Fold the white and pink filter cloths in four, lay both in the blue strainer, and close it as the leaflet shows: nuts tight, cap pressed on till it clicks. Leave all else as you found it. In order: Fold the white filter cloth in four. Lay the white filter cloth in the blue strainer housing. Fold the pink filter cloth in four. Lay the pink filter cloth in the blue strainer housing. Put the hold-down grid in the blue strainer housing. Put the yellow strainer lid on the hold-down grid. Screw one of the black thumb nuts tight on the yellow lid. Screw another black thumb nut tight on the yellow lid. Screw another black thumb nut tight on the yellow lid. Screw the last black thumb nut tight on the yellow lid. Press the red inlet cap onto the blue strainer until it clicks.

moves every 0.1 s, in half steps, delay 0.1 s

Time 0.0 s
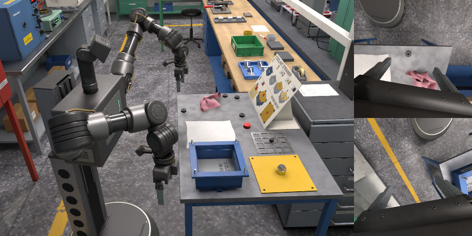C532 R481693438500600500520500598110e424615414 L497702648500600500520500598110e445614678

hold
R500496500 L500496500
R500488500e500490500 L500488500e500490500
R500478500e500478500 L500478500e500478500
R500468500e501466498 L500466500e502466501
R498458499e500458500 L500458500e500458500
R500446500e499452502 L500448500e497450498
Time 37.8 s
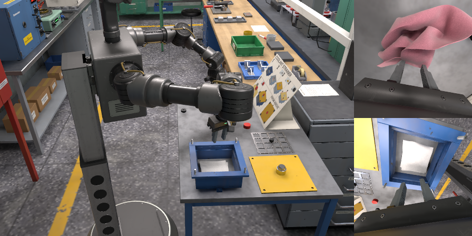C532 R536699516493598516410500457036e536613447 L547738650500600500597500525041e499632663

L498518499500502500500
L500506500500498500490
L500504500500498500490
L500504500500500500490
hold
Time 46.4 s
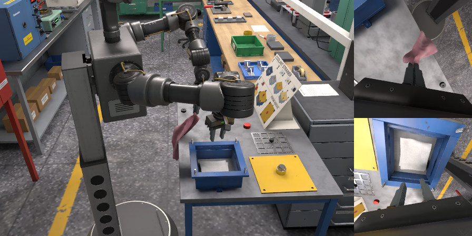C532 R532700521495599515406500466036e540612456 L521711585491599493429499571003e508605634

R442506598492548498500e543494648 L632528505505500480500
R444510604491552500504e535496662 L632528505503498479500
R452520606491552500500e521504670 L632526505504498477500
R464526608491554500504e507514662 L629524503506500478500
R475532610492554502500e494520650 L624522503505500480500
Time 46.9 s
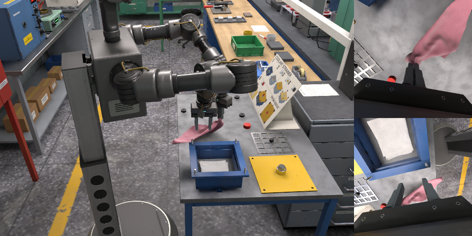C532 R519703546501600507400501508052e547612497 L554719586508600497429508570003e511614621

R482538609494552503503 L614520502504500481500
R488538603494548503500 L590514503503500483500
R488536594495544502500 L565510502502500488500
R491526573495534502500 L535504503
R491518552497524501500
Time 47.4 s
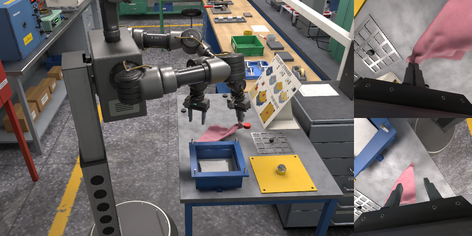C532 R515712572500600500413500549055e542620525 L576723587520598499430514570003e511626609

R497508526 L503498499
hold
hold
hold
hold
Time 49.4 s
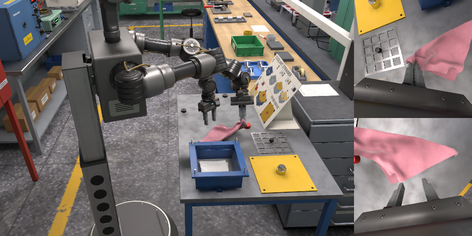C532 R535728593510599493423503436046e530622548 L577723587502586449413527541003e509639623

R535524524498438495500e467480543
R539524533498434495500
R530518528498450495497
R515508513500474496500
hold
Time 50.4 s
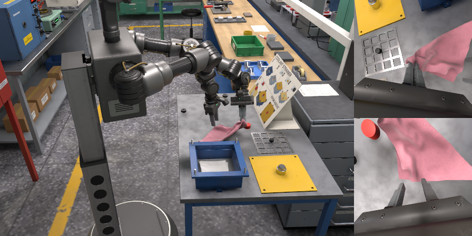C532 R543732598516599498457505410043e524620555 L577723587502586449413527542003e509639624

hold
hold
R500500500
R507506499
R518520496497502498500
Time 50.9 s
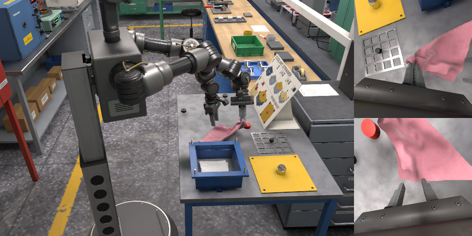C532 R543732598516599498457505410043e524621555 L577723587502586449413527542003e509639624

R524530495496504500500e498544503
R515534497e500548496
R508528498e503540495
Re501520498
hold
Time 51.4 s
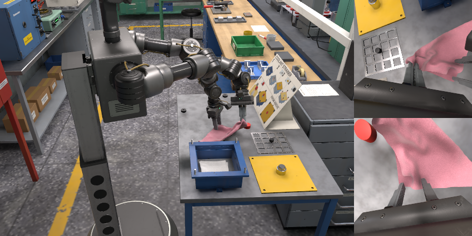C532 R546739597516599496456503410043e524630555 L577723587502586449413527542003e509639624

hold
R498500499501500498489
hold
Re503506499
R500500500
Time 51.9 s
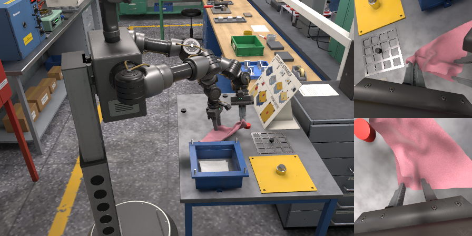C532 R546739597517598496456504410032e524630554 L577723587502586449413527542003e509639623

R500500500500500500490
R500500500500500500490e503506499
R500500500500500500497e505510496
hold
hold
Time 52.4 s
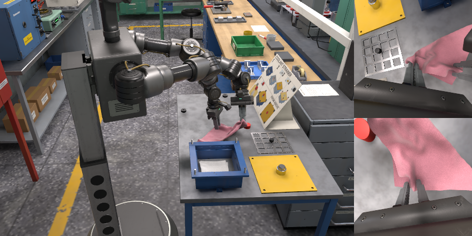C532 R546739597517598496456504410019e525632553 L577723587502586449413527542003e509639624

hold
R499500502500500500490
hold
R500500500
hold
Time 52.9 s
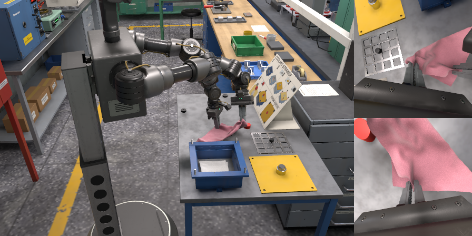C532 R546740597517598496456504410009e525632553 L577723587502586449413527542003e509639623

hold
hold
Re497492505
R500500500500500500495e493486512
Re494488506
hold
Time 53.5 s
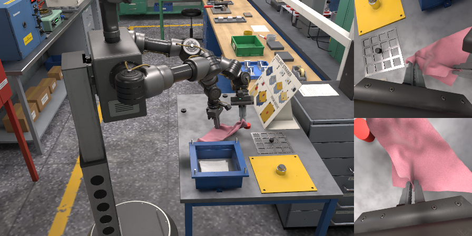C532 R547739597517598496456504410009e524630555 L577723587502586449413527542003e509639624

R498500499
hold
hold
hold
R500498500500500500490
R500494500
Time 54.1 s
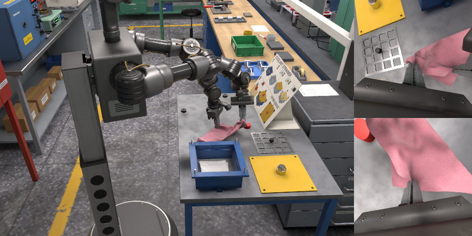C532 R546739597517598496456504410003e524630555 L577723587502586449413527542003e509639624

R497482498
R492468493e505460496
R495470493
hold
R498498499
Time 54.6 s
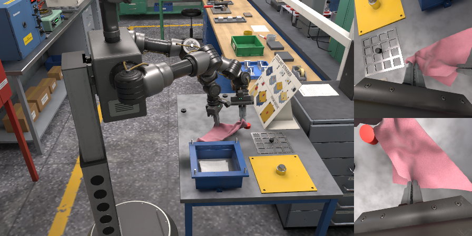C532 R545734596517598496456504410003e525624554 L577723587502586449413527542003e509639624

hold
hold
R484478488498492499500e512482486 L500480509503498504500
R468454475497480498500 L497458517506496506500
R460432461494462499500e536452452 L494440527510494510500
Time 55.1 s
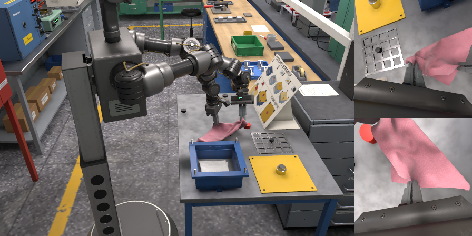C532 R543730594518598496461503408003e527619551 L577720588501587450412525541003e510636625

R455428454490446501500e540460440 L487436532511490513500
R456424448489426503500e545468429 L481432538516484516500
R457426446489412503500e533450434 L472436542518480517500
R458424444491408504500e524432438 L455432544519480515500
R454424440491410504500 L435432546517480514500
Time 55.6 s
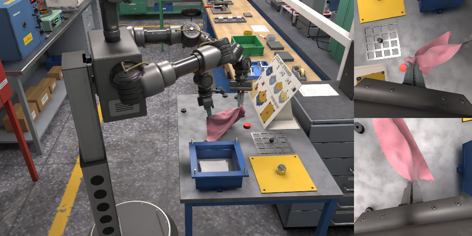C532 R532712582518598500524496403003e536607535 L571704598496592462405509530003e509617633

R455424438493412508500 L422428545517480514500e472400569
R455428438495414509500 L411434544516480516500
R461434439498414512500 L401440538516480516500
R462438444501412514500 L389446534515480515500
R455444454501412514500 L378450525518480513500
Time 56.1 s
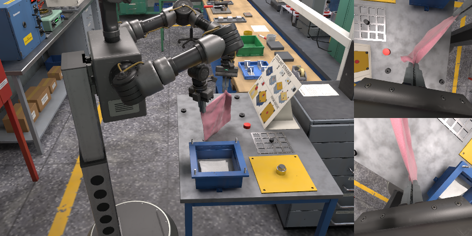C532 R521694567508599509584498446003e539590516 L548688608491596474401494514003e500595652

R443446466501412514500e498458439 L368452518521480512500
R435454473502412513500e495466456 L357456509522480510500
R431458475505410512500e496474463 L349462507520478509500
R429468479506410510500e498484476 L347468503515478511500
R429478483509412509500e496490491 L350478501508478511500
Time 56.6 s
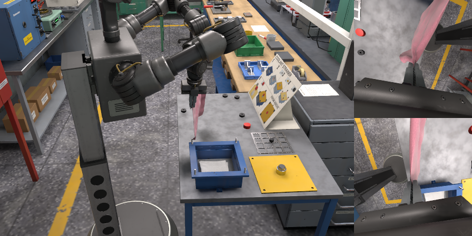C532 R506682560490599512598507521003e538582504 L512677609487598487401487494003e488583665

R419502489509426509500 L369502500506482515500
R413528492508446511500 L393528502504486518500
R425562495502470513500 L423560503504492518500e518542505
R448586494500488512500 L448584503502498513500e531560499
R473604494 L473602503502500508500e539578492
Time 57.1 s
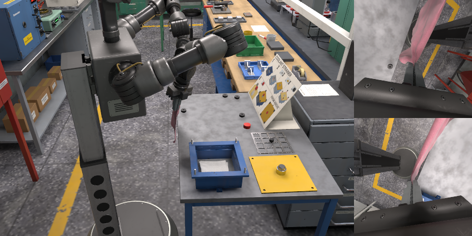C532 R488691559477597512580512558003e541593512 L488686609478597487404476484003e488589670

R494608494 L494608503e539586492
R512610495 L511610504e535590490
R528604495497502498500 L529606505503498499500e532584484
R551588494494510494500 L557592505506490494500
R575566494492520489500 L583574503509480489500
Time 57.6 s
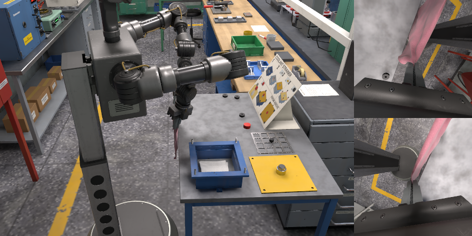C532 R492716559477597512582512556003e545617513 L492712609477596487405475481003e496610667

R589548493492526486500 L599556503511474485500
R595536494490526485500 L605546504509474484500
R599526496492526486500e501496489 L610536504508474486500
R603520496492526486500 L613530504508476486500
R606512495494526485500 L615522503506476485500
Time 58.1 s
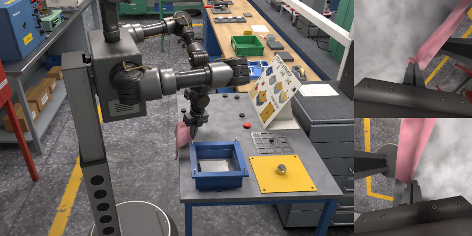C532 R516724559490599510593505537003e546619509 L519722609490599489410487460003e501618660

R607508493494524485500 L617516504506476485500
R609506494494526485500 L617512504504474484500e519510458
R610504495495528484500 L617512504504472484500
R609504497496532482500 L614510505505468482500
R605506497496532482500e502520492 L607508505504468481500
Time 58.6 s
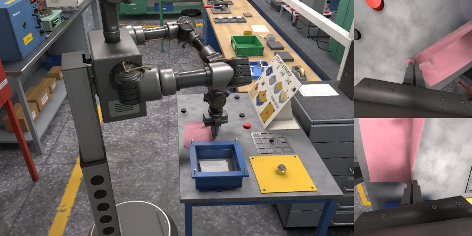C532 R542725559505600508599494515003e547618506 L547725609504600491420498440003e506622649

R584508494497528485500 L585506504503472483500
R558506494499522490500 L560506504502480488500
R531504494499512493500 L532504504502488492500
R512502495
L503500506
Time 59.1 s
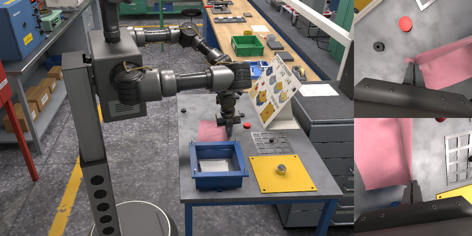C532 R555726559514599507599486501003e547621505 L560726609514599493430505429003e507625644

hold
hold
R476498489497516505500 L481492496503488504500
R449492485497534510500 L458482488502474508500
R419496484497550514500 L432482487502460513500
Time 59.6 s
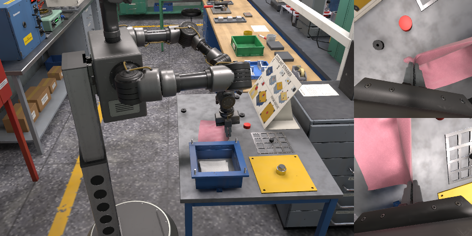C532 R551725558512599505599489491003e547621505 L557724607512599494435503424003e507624645

R403506489499558518500 L414490490500452516500
R399522496502560517500 L406512500499448518500
R408532504501554514500 L410532509500452516500
R421532506500534512500 L420542512499462513500
R436528503e493524528 L429542513500474509500
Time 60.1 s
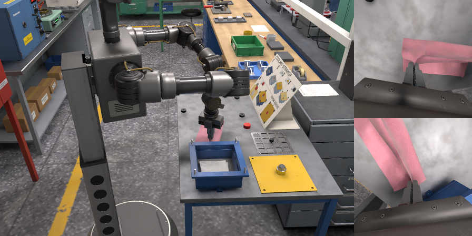C532 R529729559501600505587501451003e546629506 L535727606501600495468496405003e504628653

R456528501e493522524 L442540513500486504500
R476530498 L456536512
R498532495 L474534510502496501500
R517532491 L490532506
R525528489 L500530504
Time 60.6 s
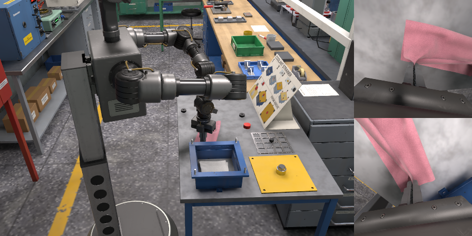C532 R524736560500600505587502450003e545634509 L526736607499600494474494404003e501635657

R525524489498504499511 L507524504503498499511
hold
R507504492497502498527 L502504505503498499527
R501498498 L500500500502500501500
R500496500 L501498498502498501500
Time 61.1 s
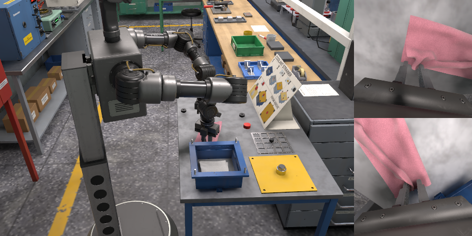C532 R528738558501600504586501449030e545636508 L527738608500600495474495403030e502636656

R500490500499506502500 L500492500502484501500
R500482500499514502500 L500486500501466503500
R500472500497520501500 L500478500501442503500
R500464500495526502503 L500472500501422503503e497494510
R504456505494532503500 L498464499500408504500e495494513
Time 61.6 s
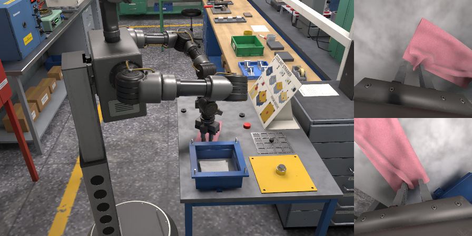C532 R528733558500600502579501439030e546632508 L527734608499600496511496401031e501636657

R511454509493540505505 L499462497500400504500e495492513
R523458515494544506500 L497464496499398506500
R533466523494546506500 L495468493499398506500
R541474530494546506500 L492472486497398505500e499488506
R543482533494544506500 L488476480496398503503e500486504
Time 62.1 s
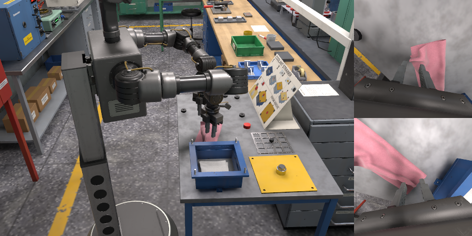C532 R534724563495600498550500414035e546627511 L526726606499600493584497446033e500634660

R546488537496542507500 L486478476496398503500e498498503
R544490541496542507504 L484482471494396503504e502494497
R540494543496542507500 L484488471495396502500e505494491
R538498547497544505505 L486490467494396499500e507496488
R536502546499544506500 L487496465494396499500e511494481
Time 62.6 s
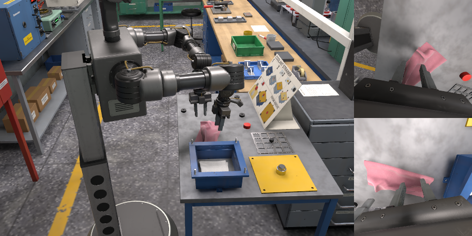C532 R545721573488599497515499401040e543628520 L522722599506599491594497533037e500633659

R534502546499542506500 L490498465494398499500e514498471
R522504542499538506500 L493500464495398497503e518494464
R510510535500530504500 L495502468495398497504e519494458
R493514524501518503503 L502506471496406495500e519498449
R484514516 L510510474497420496500e517508454
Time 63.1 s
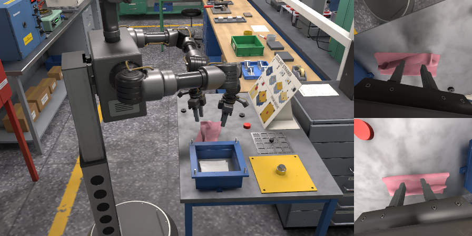C532 R549723583482598501486498401043e539632530 L521722591515599496535499594041e505632650

R482510508 L522516478497452496500
R486508504 L527518485
L519512495500498500500
R497502501
hold
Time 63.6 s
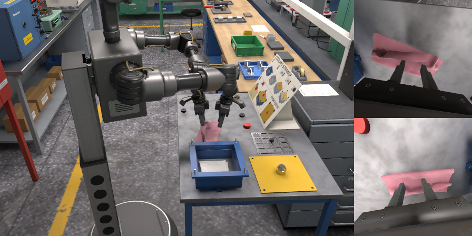C532 R546725584482598501485499401043e539633530 L525725588517599498514499599041e506634644

hold
hold
R496502491501518498500e510498478 L510500506499516502500
R493502480500538496500e518494455 L521502512501536503503
R487504465498560495500e524502433 L532504520502560505500
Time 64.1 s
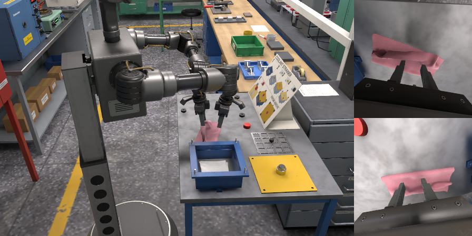C532 R545725582484599503473499404043e541633526 L527725589516599496525500597041e506634646

R483504453497576494500 L538506526503578506500
R480506445495590493500 L548504534505590507500
R479504443495596493500e513524427 L550504533507598508500e507472492
R478506442494598494500e509506443 L551504536508598507500e512468479
R478504442491598495500e507490458 L551504536509598505500e510470469
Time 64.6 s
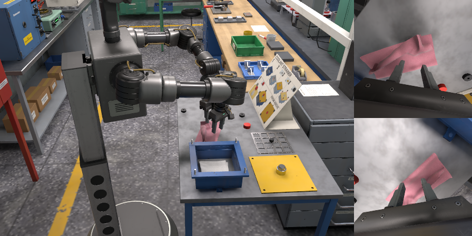C532 R541727569495600507414500449043e545637507 L539727597504600493586500552044e506628646

R478504442490598497500e506488469 L552504538508600502500e515474460
R477508443489596499500e505494475 L550508537509598500500e515480453
R479520447491584500500e501506478 L548518534509584500500e509496455
R484534459493566501500e500512488 L536532525507566499500e506524464
R490546476496538503500e497514501 L520544513504538497500e504540481
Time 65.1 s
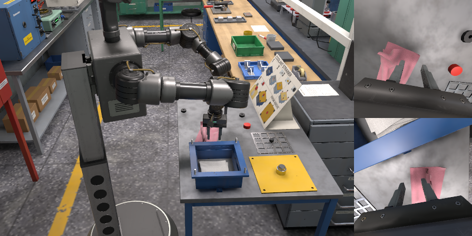C532 R535731556501600501402501522043e546637501 L551730605499600499598500478044e509627636

R498550492497516501500e496518507 L508550507501516498500
R498544499e495522509 L501546503
R499532502500500500490 L499534502501500498489
R500516500 L498518499
R500504500
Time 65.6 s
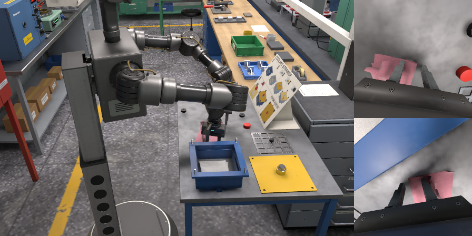C532 R535740555500600500404500529042e545641502 L552740606500600500596500471033e509634633

hold
R498502499500498500489 L499500502500500500489
hold
R500500500 L500500500
hold
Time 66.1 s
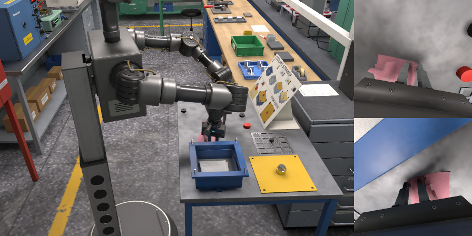C532 R535740555500600500404500528022e545641502 L552740606500600500596500471022e509634633

R500500500500500500490 L500500500500500500490
L500500500
R500502500500500500497 L500500500500500500497
hold
R500502500500500500497 L500500500500500500496
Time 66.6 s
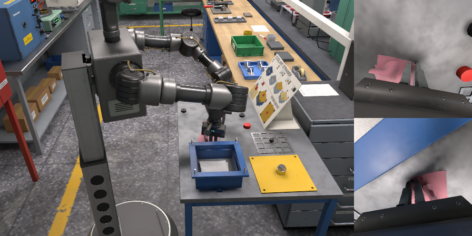C532 R535740555500600500404500528009e545641502 L552740606500600500596500472011e509634633

hold
L500500500500500500495
R500500500
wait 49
L500498500
R500498500
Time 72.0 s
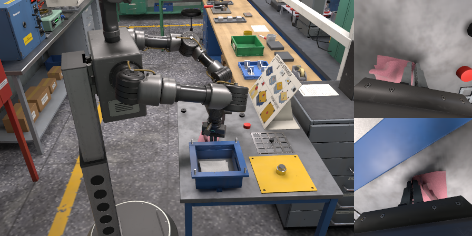C532 R535740555500600500404500528004e545641502 L552740606500600500596500471009e509634633

L500496500
R500494500 L500492500
R500478500 L500478500
R500466500 L500466500
R500472500 L500472500
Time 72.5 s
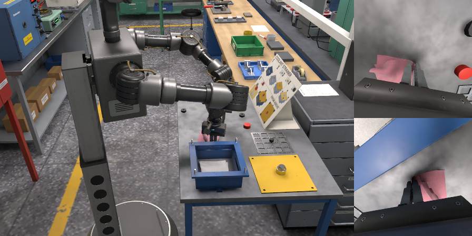C532 R535736555500600501404500528004e546639502 L552736606501600500596499472009e509631635

hold
hold
hold
R500500500 L500500500
R500496500 L500496500
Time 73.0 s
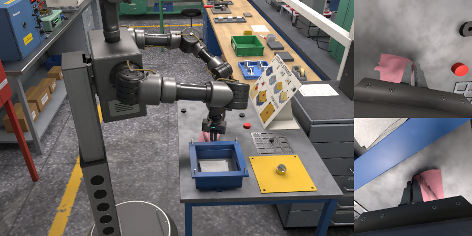C532 R535735555500600500404500528004e546638501 L552735606500600500596500472009e509630635

R512478500 L511478497
R526458499 L524458495
R540436495 L539436492
R549422491 L549422491
R553412491498500495500e508414491 L554412489497500496500
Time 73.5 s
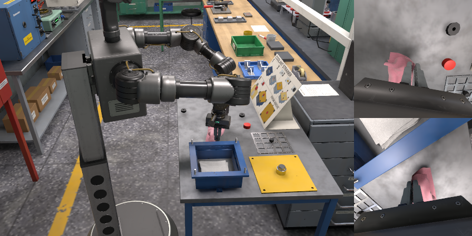C532 R542723554500600501404500528004e547629498 L559723605500600500596500472009e510624630

R553412491496502491500e501404503 L553412491498500492500
R548414492495500488500e496410507 L549414495496500486500
R535430499493500487500e494426510 L535430499496500486500
R502478505494500485500e493460533 L501480507494500485500
R464530514494500485500e495500550 L465532513494500485500
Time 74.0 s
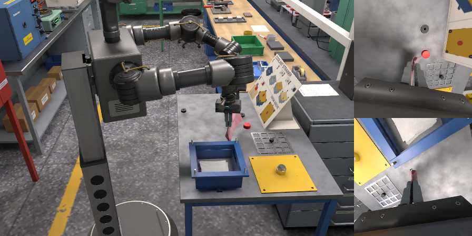C532 R552706552510599497405511528004e546610501 L568705604510599497595489471009e509613632

R441562520494500485500 L443562521494500485500e480522597
R438564525494500485500 L439564523494500485500e478526588
R437564522495500484500 L437564522494500485500e476534580
R439562519497500485500 L437562518494500485500e475538573
R437560518496500486500e475550585 L438560516494500485500e472542562
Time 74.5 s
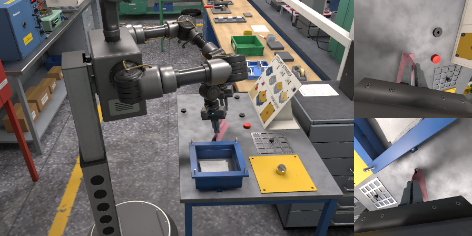C532 R537722558523597493407524528004e544621518 L553721609523597493593476473009e504621653

R439556519494500485500e464534597 L440556517494500485500e474542559
R441554520494500485500e458538600 L438556520496500486500e470546554
R443548521496500486500e454544591 L439550523496500486500e467540555
R441542520497500489500 L441542520497500489500
R443534516498500492500 L443534516497500494500
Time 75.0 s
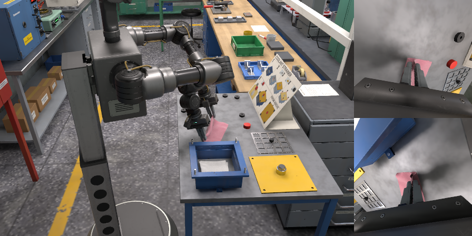C532 R522735563534593489411536527004e534631541 L538734614535593489589464474009e496631667

R451526514 L451526514e469536540
R459520511500500500512 L459522511498500499510e470538533
R472512509 L473512508500500500507e478528522
R484502505500500500524 L484502505500500500519e489510512
R492496502 L490496501
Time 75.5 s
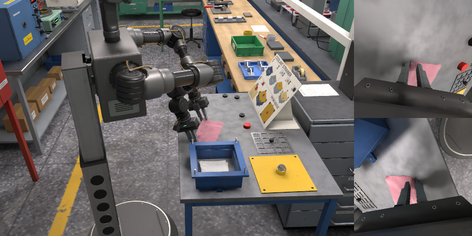C532 R513739565536592488412538527027e528637549 L529739616536593488589462474016e490638674

R486496504501496503503 L492494502500498500513
R488478505502482505500 L493480505500484504500
R493456508505462507503 L493466505499464511503
R509438512508438514500 L489446499496442516500e529456468
R524436514509422521503 L489436491494426519503e534450460
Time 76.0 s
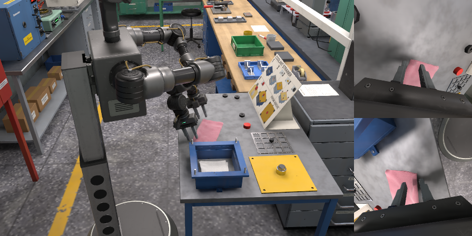C532 R511731567532595500405532505033e532629544 L527732617532595494595468496032e493633672

R549448514508420523500 L488444473489422519500e535458451
R567468515504424521500 L487458458487424518500e534470448
R580482522502424522503 L486472447487424515503
R583490533499418522500 L491486435483420514500
R585494541496414523500e508482470 L496500425480416512503
